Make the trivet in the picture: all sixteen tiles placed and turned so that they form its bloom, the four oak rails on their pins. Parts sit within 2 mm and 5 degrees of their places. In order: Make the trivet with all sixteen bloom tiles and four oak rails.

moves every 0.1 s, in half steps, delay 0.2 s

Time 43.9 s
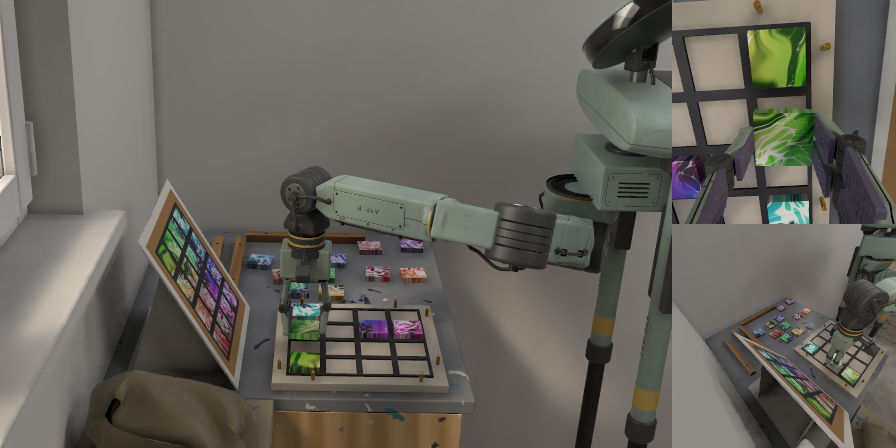C522 R494695621500600500400500500049e576634582

R500506500
R500502500500500500500
hold
hold
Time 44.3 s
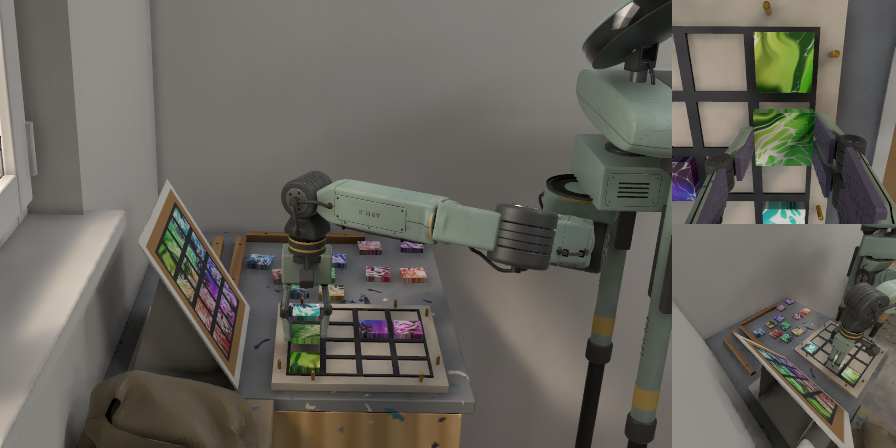C522 R494696620500600500400500497049e576635582

hold
R500510500
R500520500
R500524500
R498520499
R498514499
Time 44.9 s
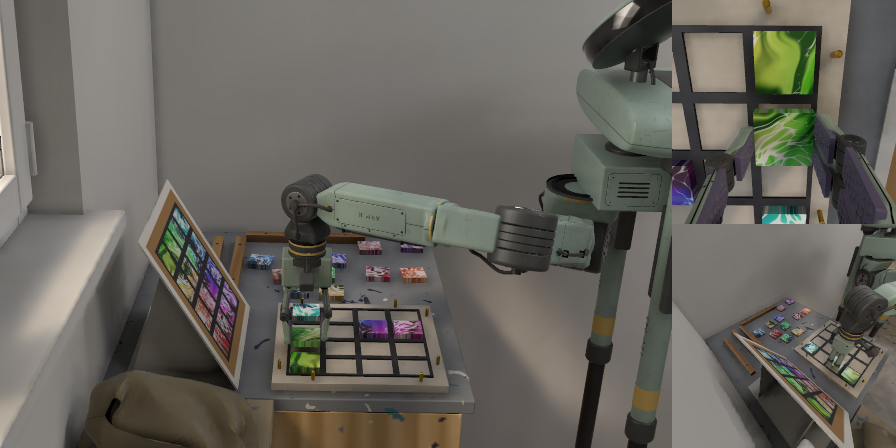C522 R494699620500600500400500497049e576636581

R500508500
hold
hold
R500500500500500500510
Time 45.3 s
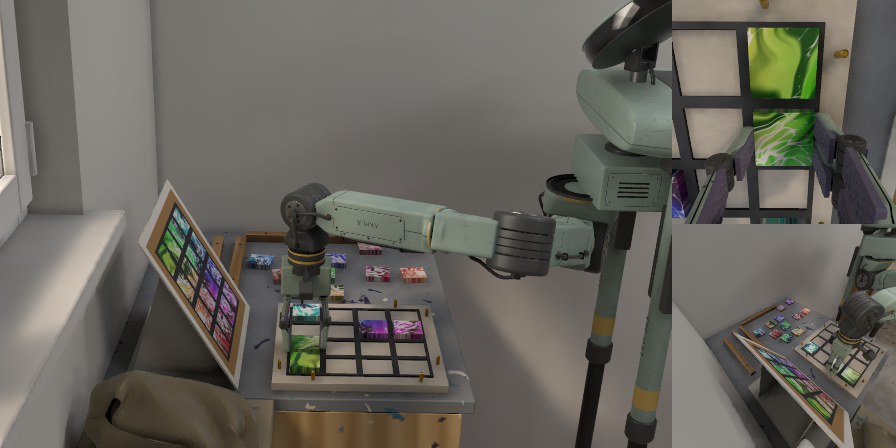C522 R494701620500600500400500497049e576637581

R500500500500500500509
hold
hold
R500494500
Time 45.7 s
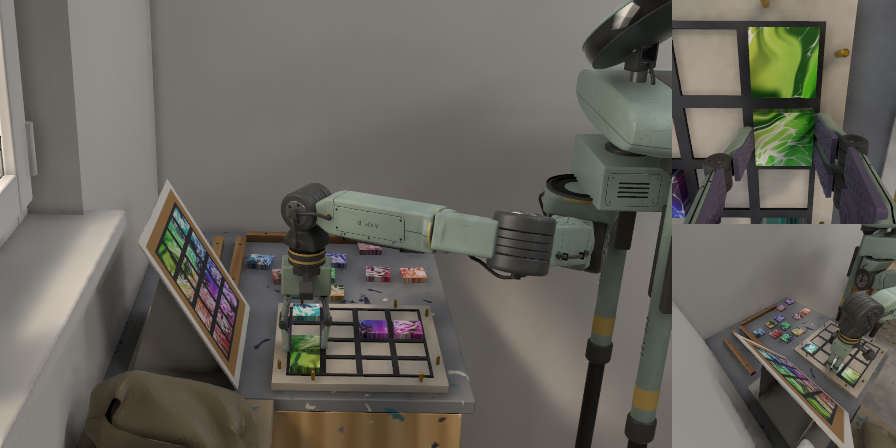C522 R494701620500600500400500497057e576637581

R500484500
R499474504500504500500
R495470514500508500500
R489474532500516500500
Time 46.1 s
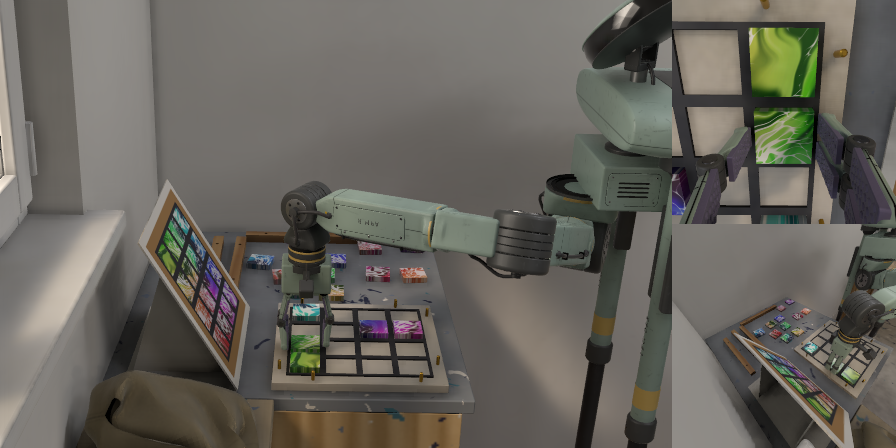C522 R494699620500600500400500498058e576636581

R484486555500528500500
R479498576500540500500
R472500599500550500500
R467500612500558500500
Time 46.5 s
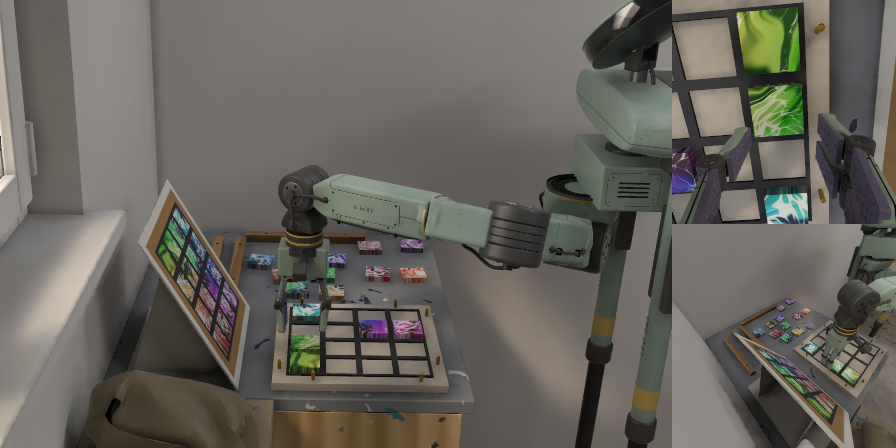C522 R492695628500600500401500513058e570635586

R465500623500562500500
R464502627500564500500
R464500624500564503500
R465500623500564503500e431520578
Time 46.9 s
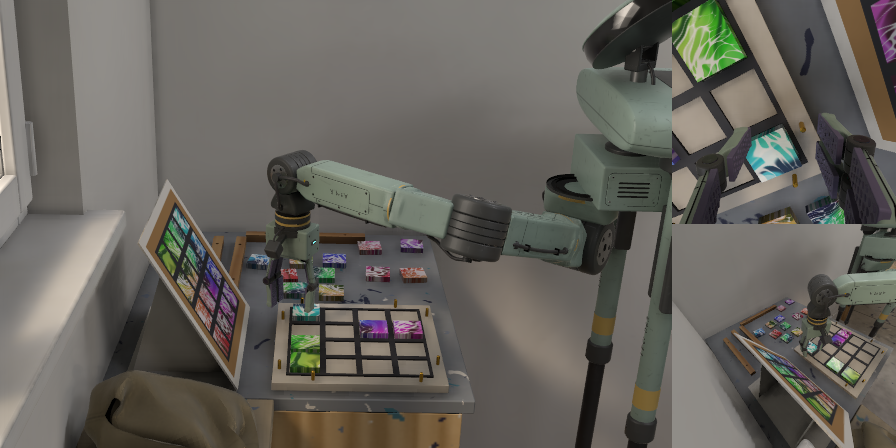C522 R485695652501600500415501552058e554637598

R465500623502564501500
R464500627500564500500
R464500624502564501500
R465500623502564501500
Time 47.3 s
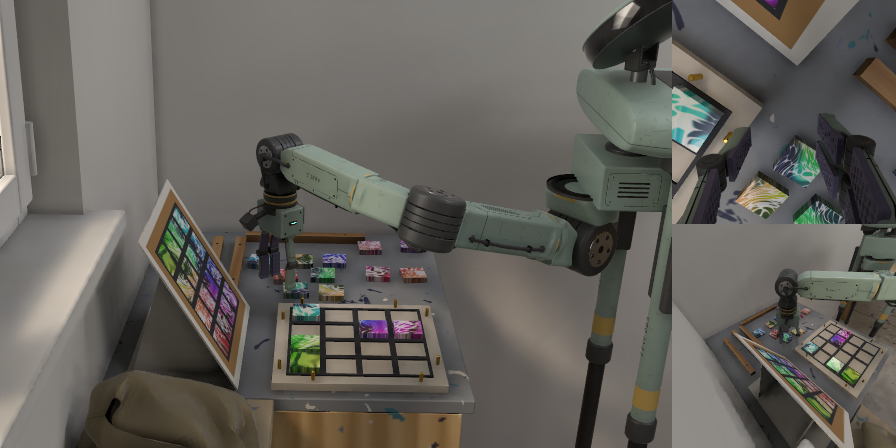C522 R478695678501600500447500585058e540641617

R466502618500560503500
R469504611500556503500
R472510596500550503500
R478520571500536503500
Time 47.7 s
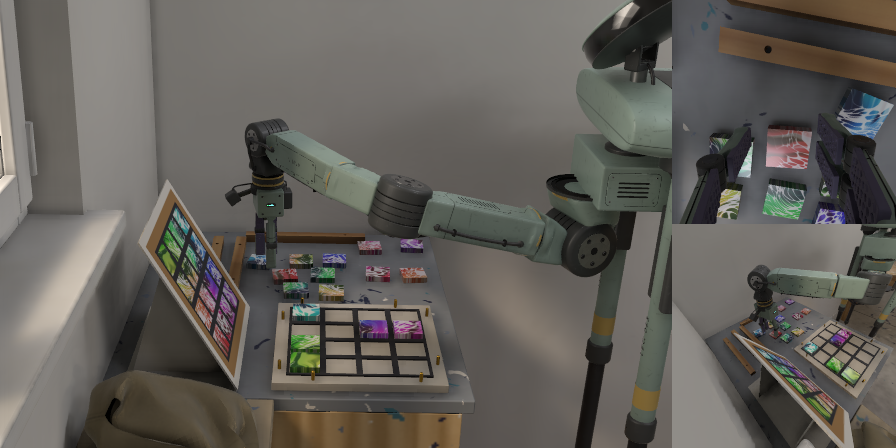C522 R471695703501600500489500599058e531644640

R484526545500524503500
R490522525502514501500
R495514511
R498508503
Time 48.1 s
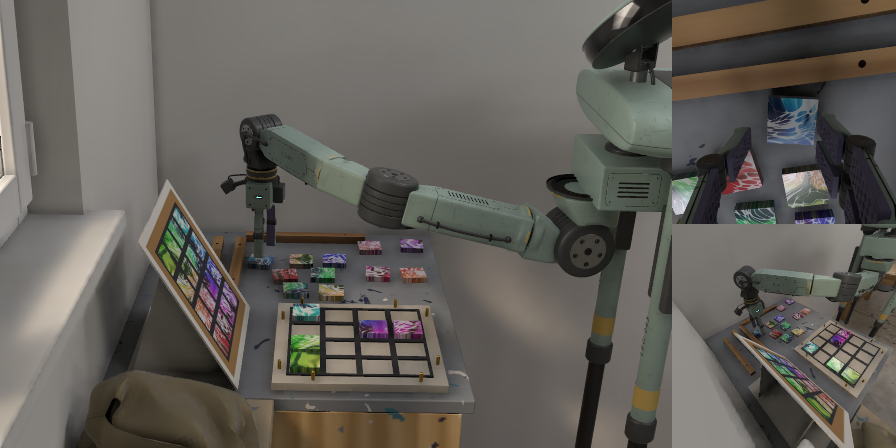C522 R467699717500600499514501599058e529647652

hold
hold
hold
hold
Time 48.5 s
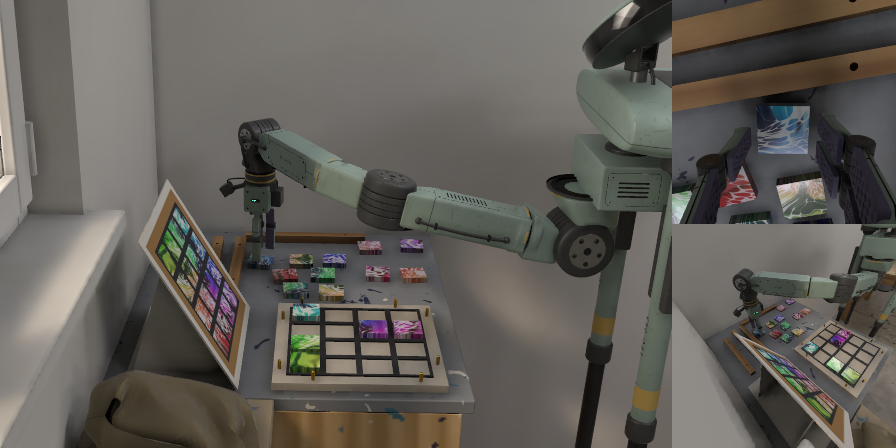C522 R467701718500600500515500599058e529648652

R501510498
R501520498
R500524500
R500520500
R500512500
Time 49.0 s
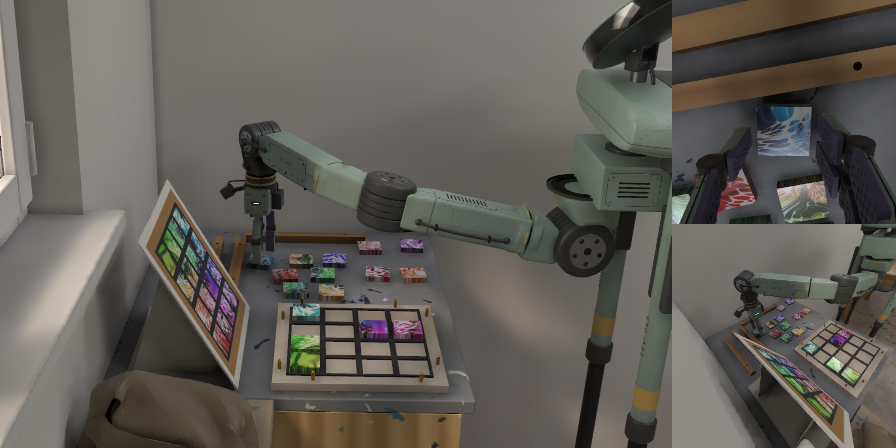C522 R467703717500600500515500599058e528649652

R498506499500500500460
R500502500500500500460
R500500500500500500460
R500500500500500500460
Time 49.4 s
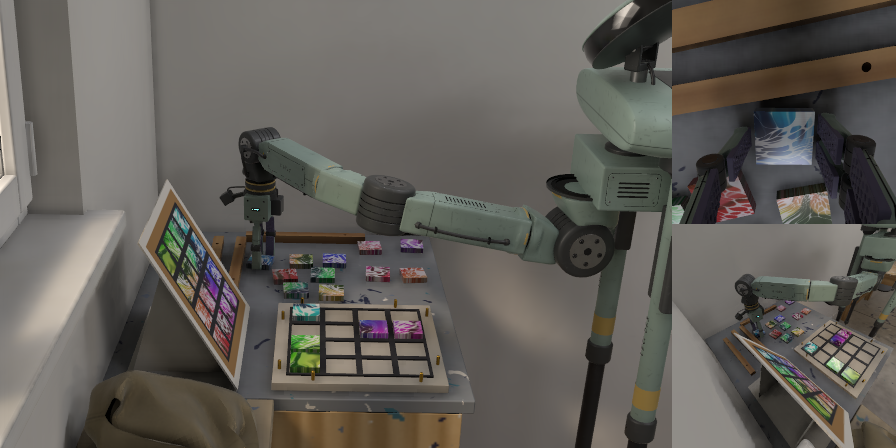C522 R467706717500600500515500599055e528650651

R500500500500500500490
R500500500500500500490
R500500500500500500490
hold
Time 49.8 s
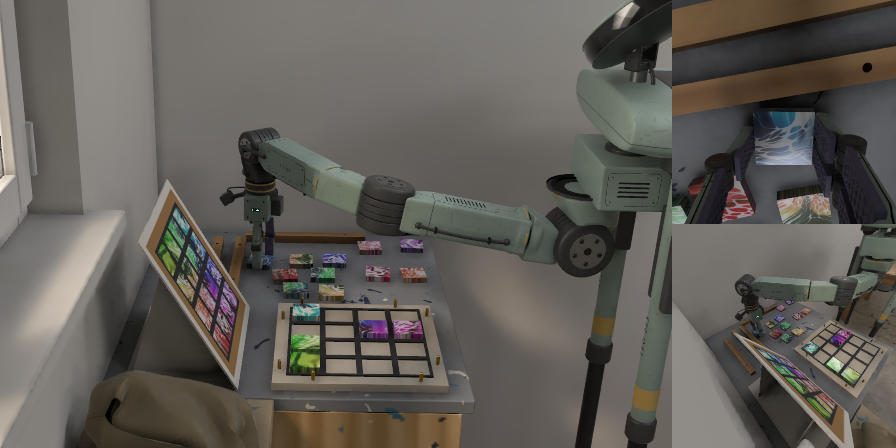C522 R467706717500600500515500599049e528650651

R500498500
R500486500
R502470497
R512454484500498500500
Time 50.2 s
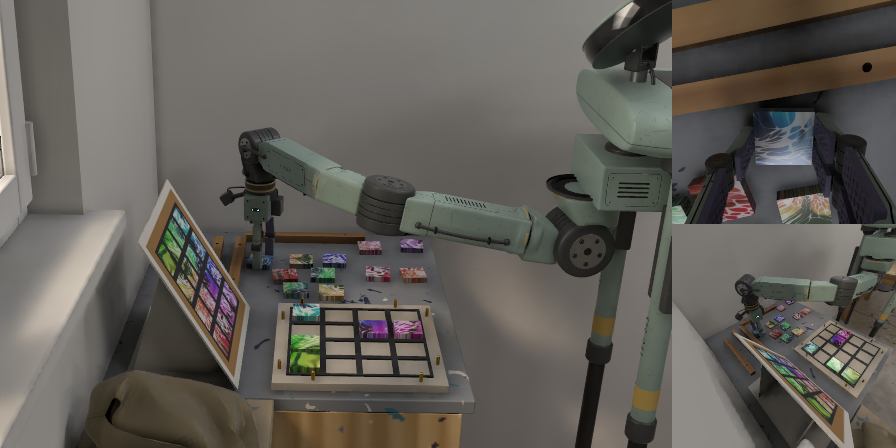C522 R467705717500600500515500599049e528650652

R524448463500496500500
R543456435500494500500
R557468408500494500500
R570484387498492499500
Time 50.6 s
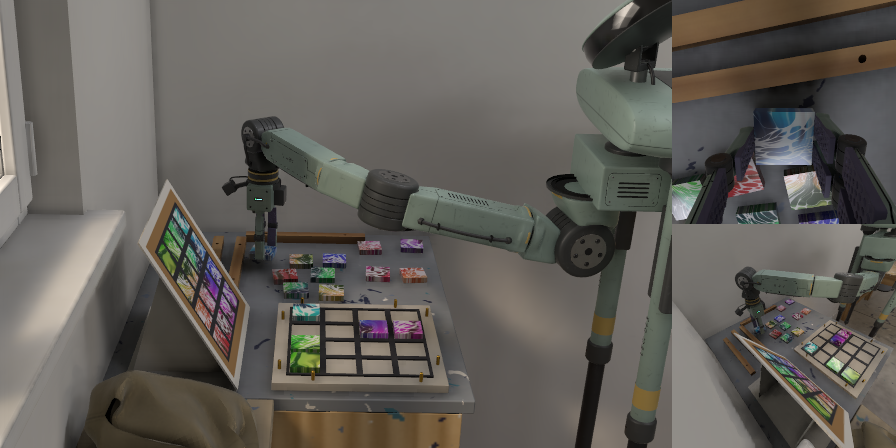C522 R470696713499600500513500599049e531644642

R576494382500492497500
R576500382500490497500
R580502377500490497500e569502375
R578500379501490496500e578504383
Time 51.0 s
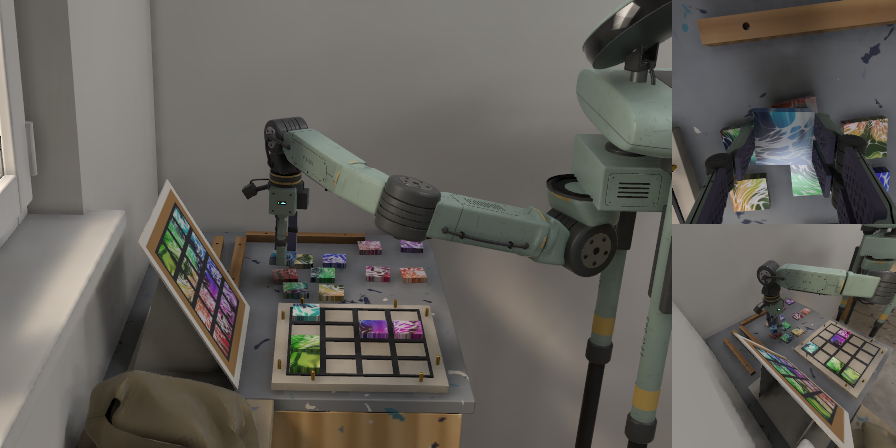C522 R484693690498600500508500600049e541640615

R576502382501492496500e585504394
R573502387500492497500
R567504398498492499500
R550508425500494497500
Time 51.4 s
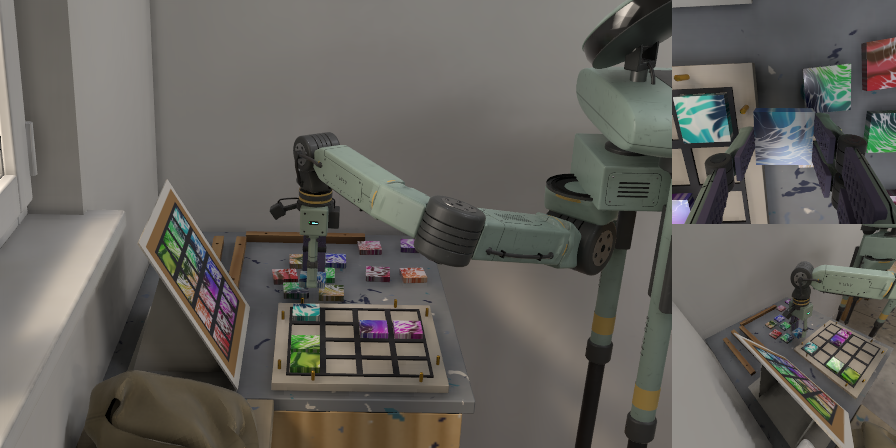C522 R500694666499600501501499600049e558641592

R530512452500496497500
R515512476
hold
R501502498
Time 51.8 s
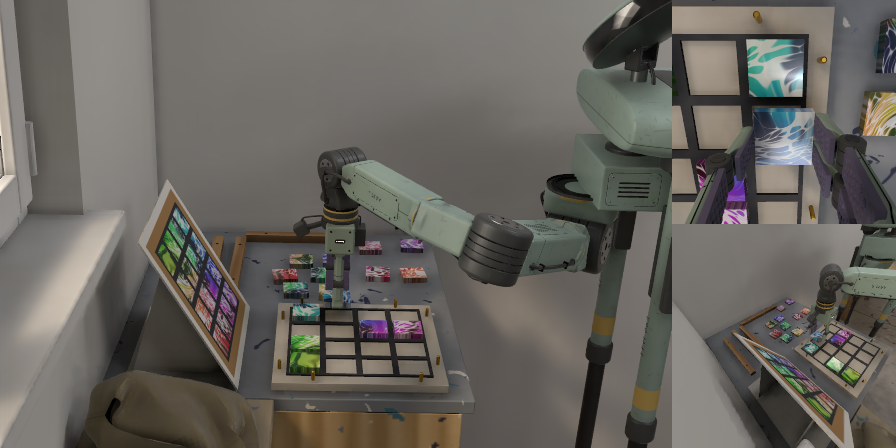C522 R509695652499600500497500600049e569642584

hold
hold
hold
R500510500
R500520500
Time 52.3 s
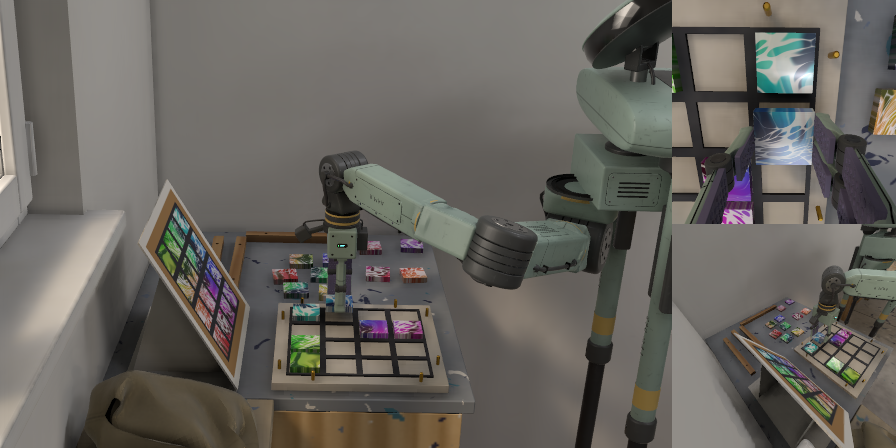C522 R509696651500600500497500600049e569642584

R500524500
R500520500
R500514500
hold
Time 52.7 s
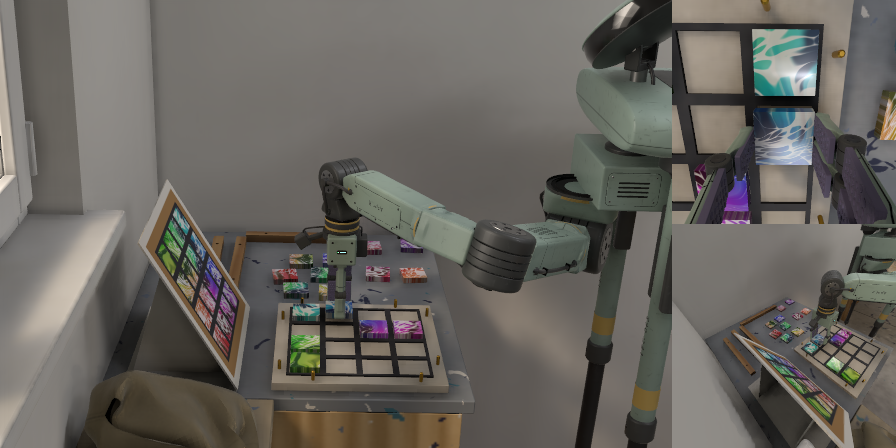C522 R509700651500600500497500600049e568644583

R500502500
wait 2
R500500500500500500510
R500500500500500500509
hold
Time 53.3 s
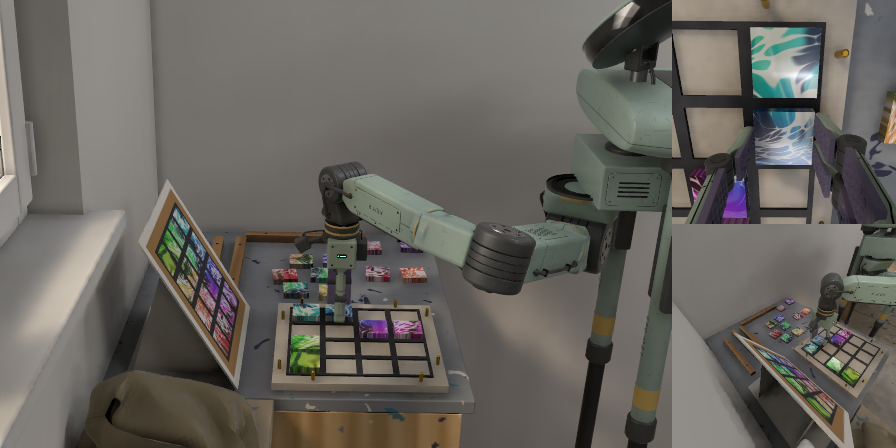C522 R509701651500600500497500600049e568644583

hold
R500496500
R500486500
R499476509
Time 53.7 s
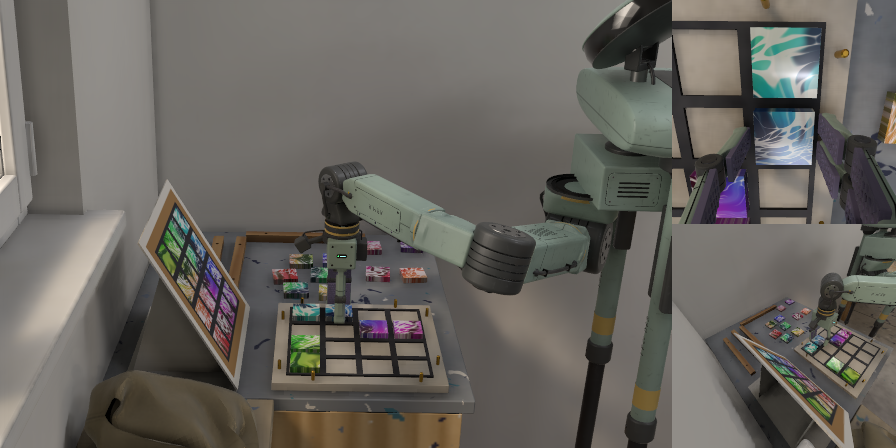C522 R509701651500600500497500600059e568644583

R496470522
R491474553500502500500
R484486590
R480496619500502500505
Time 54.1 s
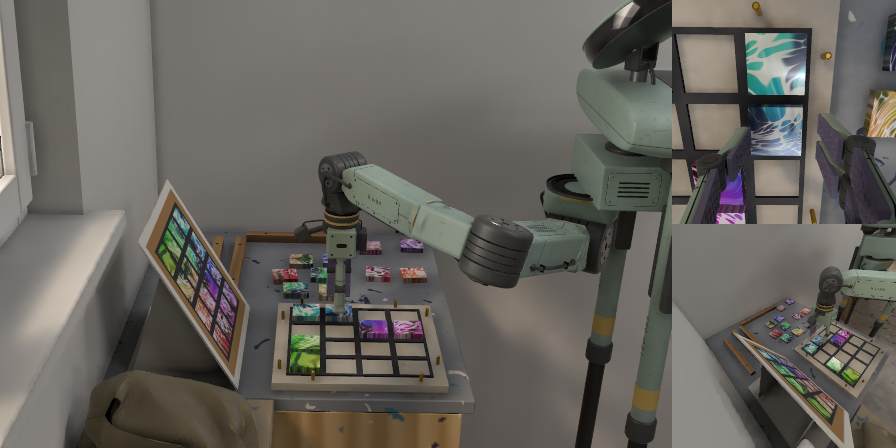C522 R508696656500600500498500600058e565641586

R477500630
R478506632500502500500e419498594
R478514635e421508601
R480520619500502500494
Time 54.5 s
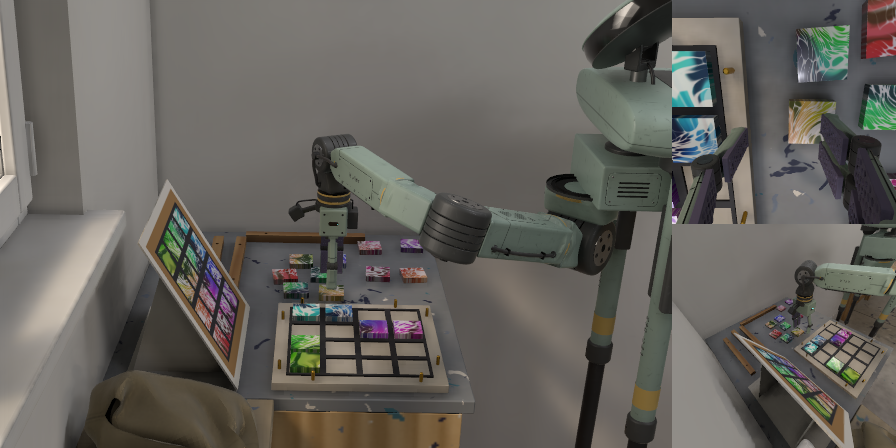C522 R504695682500600500499500600063e549639604

R483524594
R489522559
R494516528
R499508509
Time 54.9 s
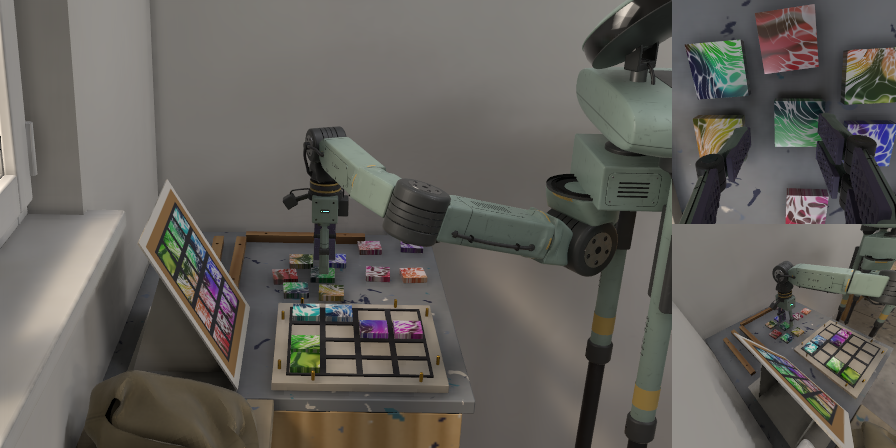C522 R501700702501600499500501600057e538641620

hold
hold
hold
hold
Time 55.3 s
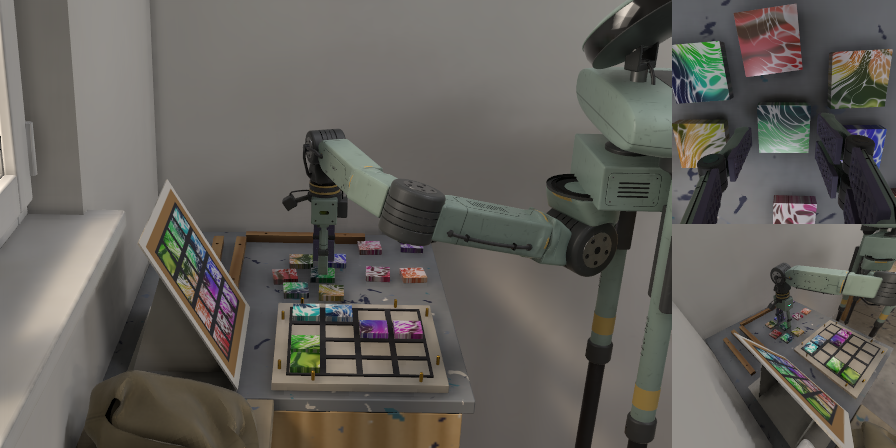C522 R500701703500600500500500600057e538641621

hold
R500500497
hold
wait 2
R500512500
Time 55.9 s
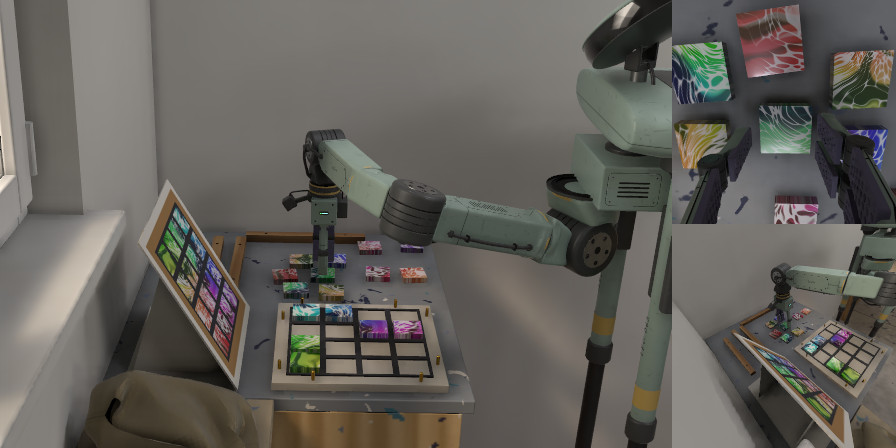C522 R500701703500600500500500600057e538641620

R500522500
R500524500
R500520500
R500512500
R500506500500498500460
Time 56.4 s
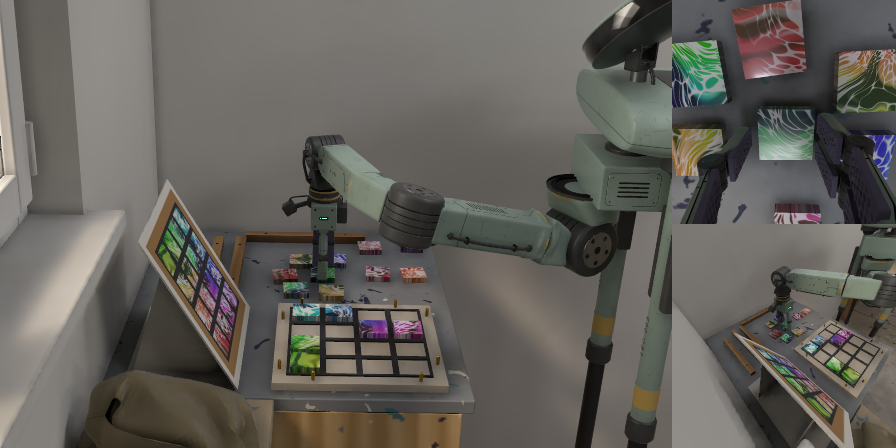C522 R500704703500600500500500600057e537643620

R500502500500498500460
R500500500500500500460
R500500500500500500460
R500500500500500500490
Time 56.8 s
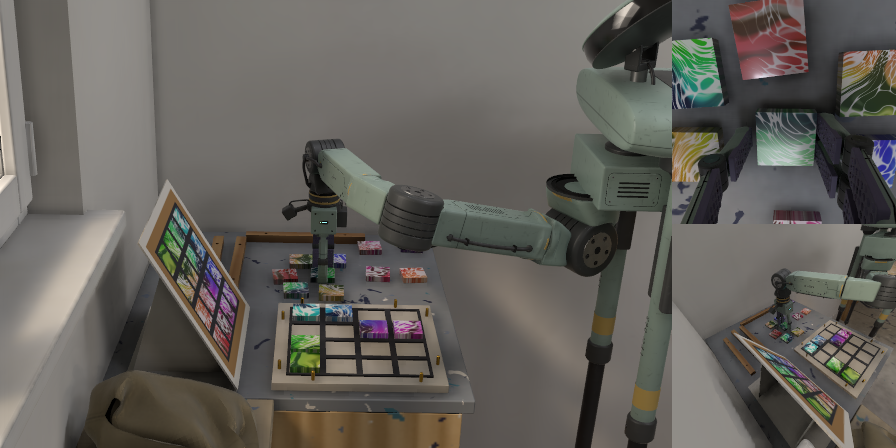C522 R500706703500600500499500600050e537643620

R500500500502500501490
R500500500500500500490
R500500500500500500500
R500498500
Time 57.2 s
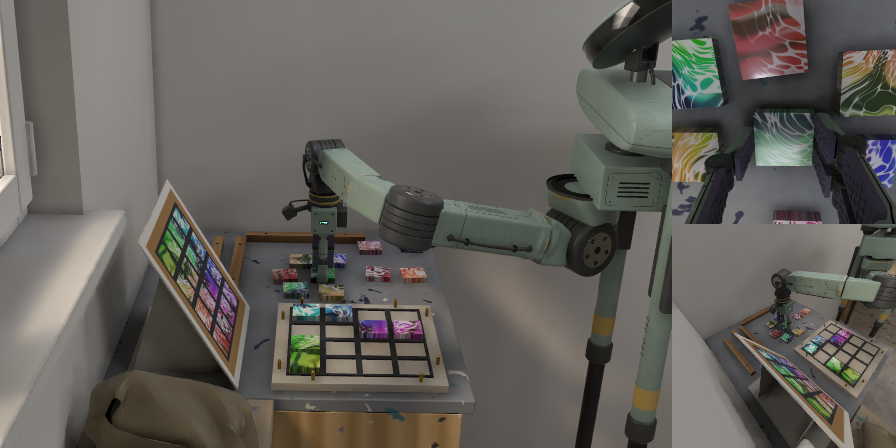C522 R500706703500600500499500600049e537644620

R500486500
R501470496500502500500
R499454482500512500500
R497446463500524500500
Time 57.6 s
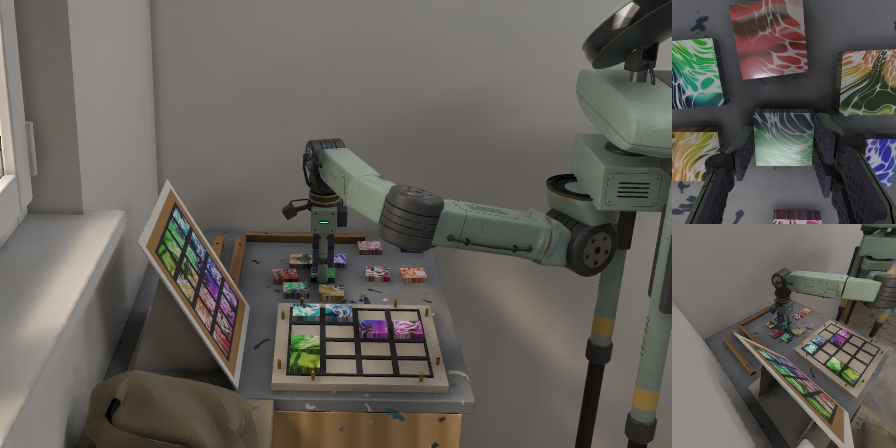C522 R500704703500600500499500600049e538642620

R494456434500544500500
R492472410500560500500
R490488389498572499500
R489496383498576499500
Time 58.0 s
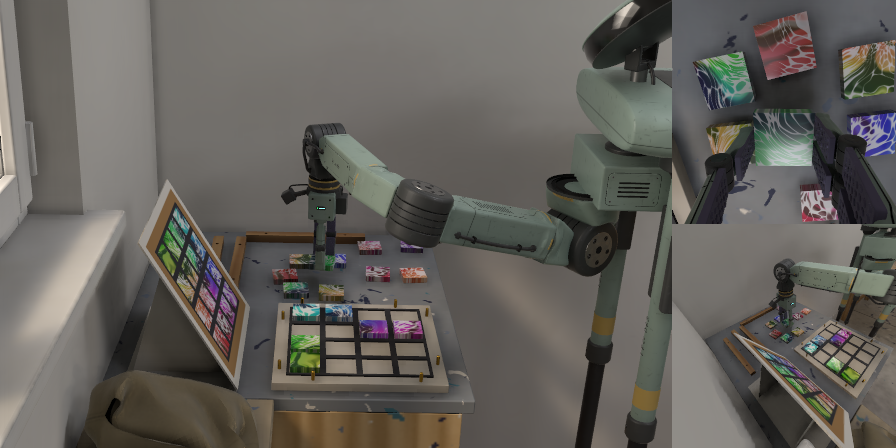C522 R499695692500600500523500597049e543640611

R488500377500582500500
R490502379500582500500
R488500377497582500500
R487500382497580500500e553510447
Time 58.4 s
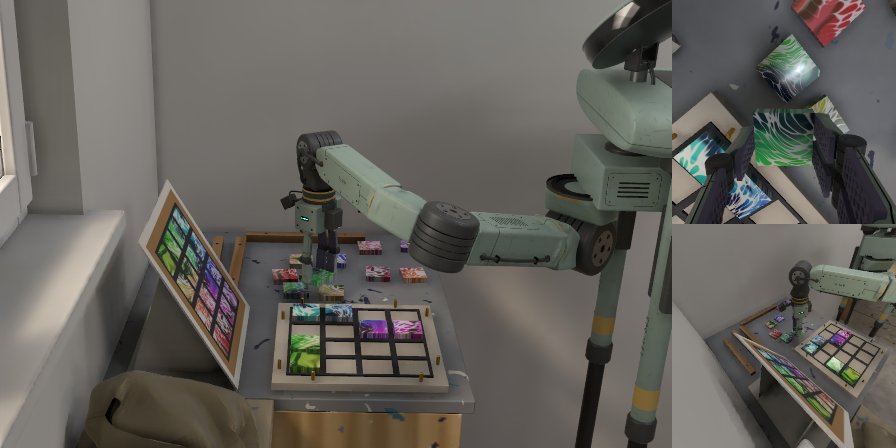C522 R497694668500600501570500571049e553646595

R488502387498576499500e553498455
R490504399500566500500e543502465
R493508425500550500500
R497512450499534502500
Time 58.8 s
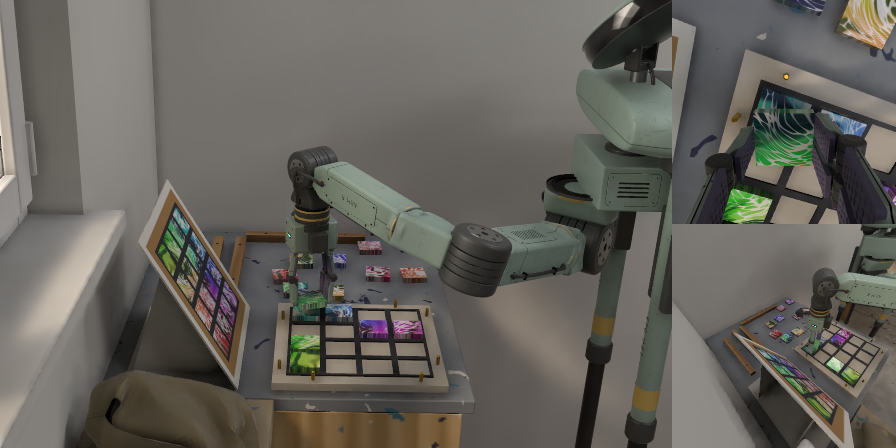C522 R495694644500600500597500524049e564648585

R498510479497518500500
R499506492
hold
hold
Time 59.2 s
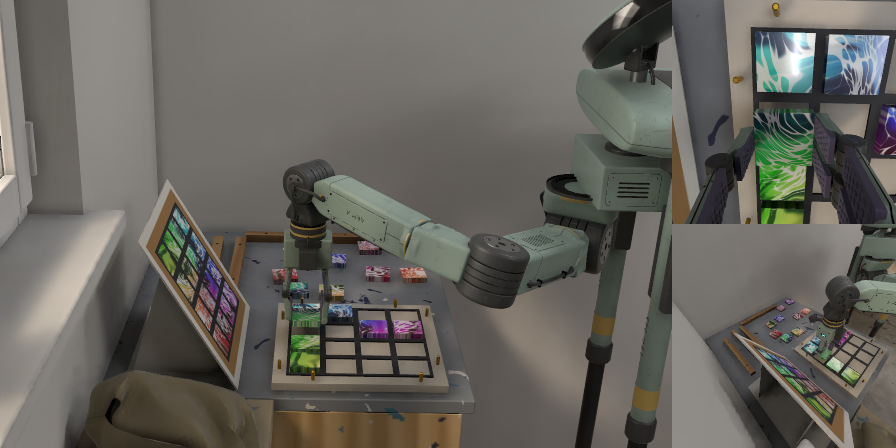C522 R494696635500600500600500503049e566650583

hold
R500510503
R500518503
R500524503
R499520502
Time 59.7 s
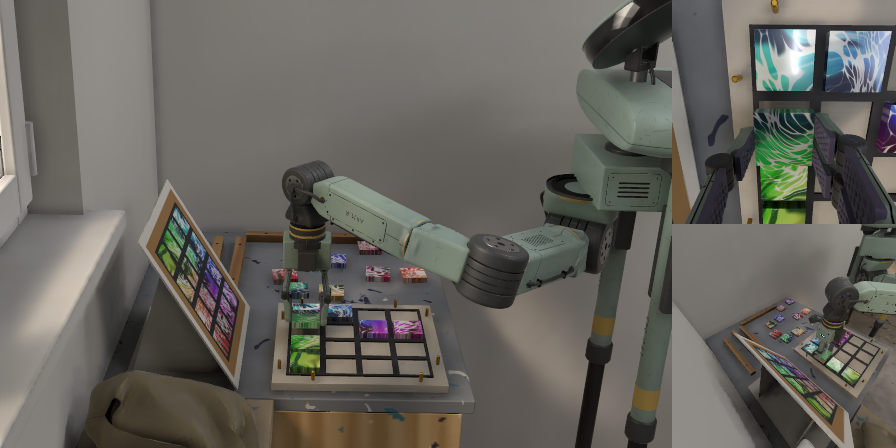C522 R494697635500600500600500503049e566651583

R499514502
R500506500
hold
hold
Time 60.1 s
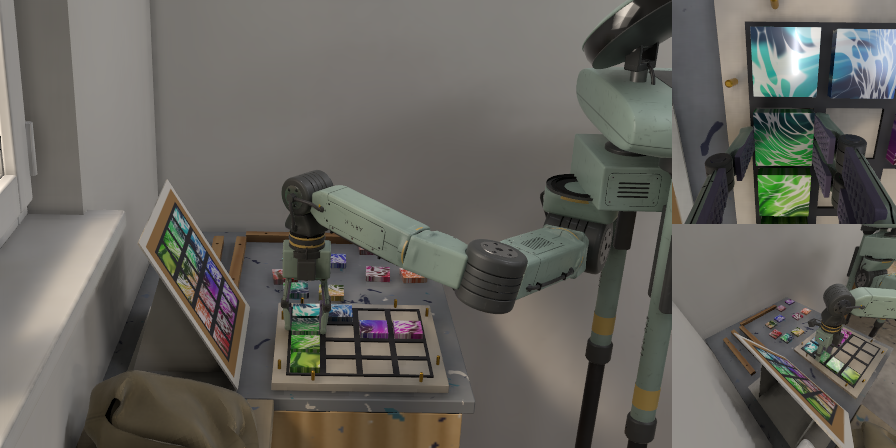C522 R494701636500600500600500503049e566652583

R500500500
hold
R500500500500502500510
R500500500500502500509
hold
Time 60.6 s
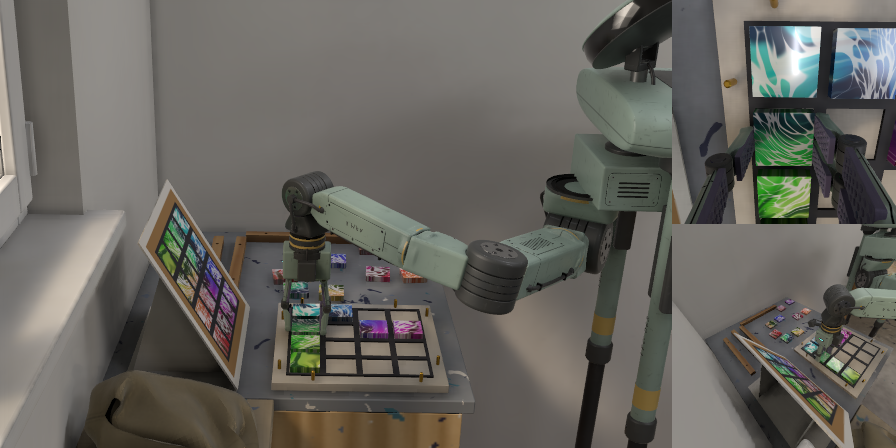C522 R494701636500600500600500502050e566652583

hold
R500498500
R500492500
R500482503
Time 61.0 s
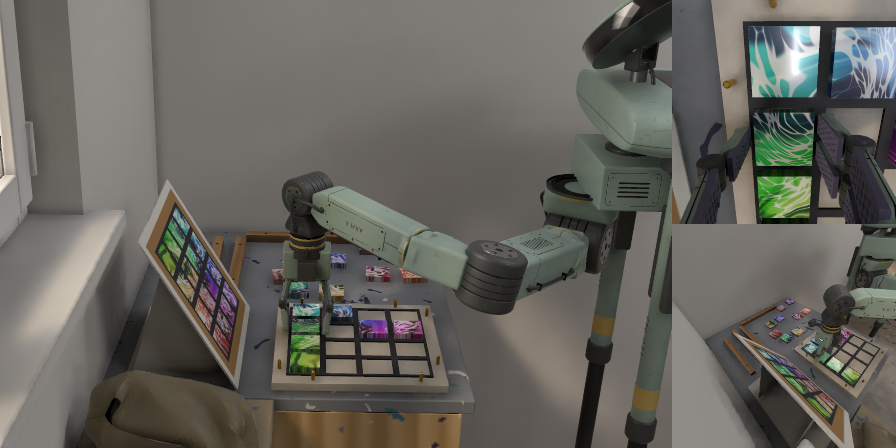C522 R494701636500600500600500502058e566652583

R498472513
R495468531500498500500
R489478566500496500500
R485492598500496500506
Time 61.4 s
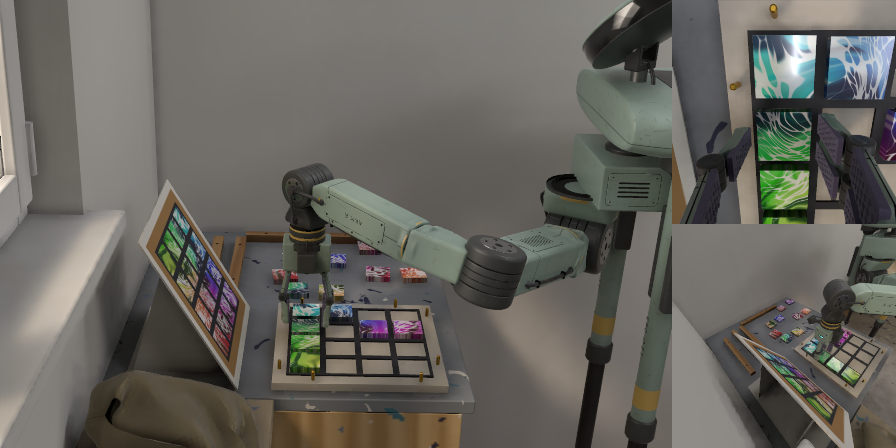C522 R493696638500600500600500503058e564649584

R484500620500496500500
R482504626500496500500
R481510627502496501500
R482518623502496501493
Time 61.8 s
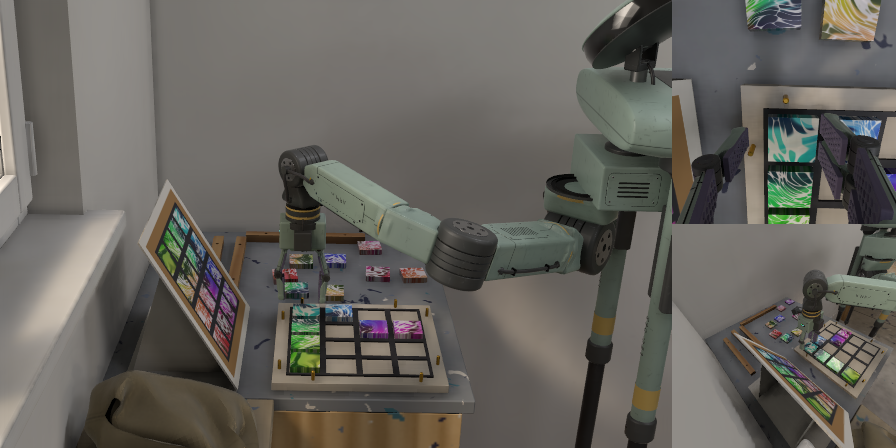C522 R490695661500600499600500506064e552647596

R486522597500496500500
R491522570
R494518538502498501500
hold
